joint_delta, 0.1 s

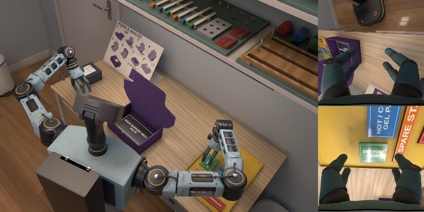R joints 106 73 -112 99 -87 82 39, 462 -389 860, 0 0 -100, -97 25 0, 104, tips 19 -60 131, 19 60 131, -19 60 131, -19 -60 131. L joints 79 69 -68 75 -66 106 82, 459 378 947, -17 -48 -86, 29 81 -51, 61, tips 19 39 131, 19 -38 131, -19 -38 131, -19 38 131. Torso joints 615. Base. Camera -404 -378 2031, 65 23 -73, 41 -91 8

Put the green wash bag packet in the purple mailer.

R493501496502496490509499t500501500i500499500m500498500r500502500 L500500500501500500500501t500500500i500500500m500500500r500499500 B500500500
